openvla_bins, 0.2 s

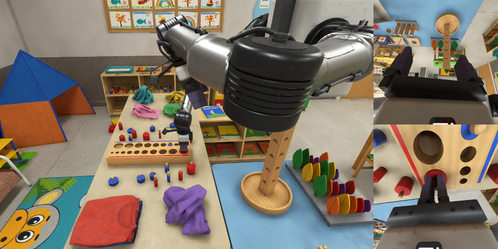R -17 126 1106, 0 86 51, -4 -51 86, 11. L 39 -83 582, 40 80 44, 10 -51 85, 94. Base. Camera 754, 0 -86 -51

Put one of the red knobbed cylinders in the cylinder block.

128 131 130 128 128 128 70 128 128 128 128 128 128 255 128 128 128
